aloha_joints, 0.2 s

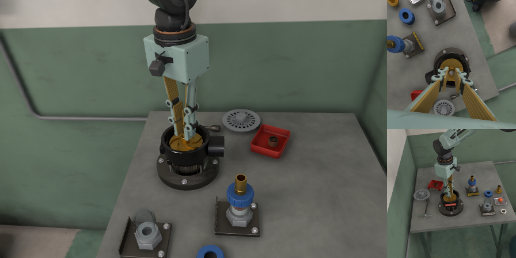R joints -36 63 66 0 51 161, 829 590 938, 0 0 -100, -83 56 0, 21. Torso joints 257. Camera 941 -37 1426, -11 78 -61, 99 9 -6
[-0.637, 1.103, 1.150, -0.003, 0.888, 2.807, 0.12, 0.257]

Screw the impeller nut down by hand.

[-0.637, 1.102, 1.151, -0.003, 0.887, 2.440, 0.12, 0.257]
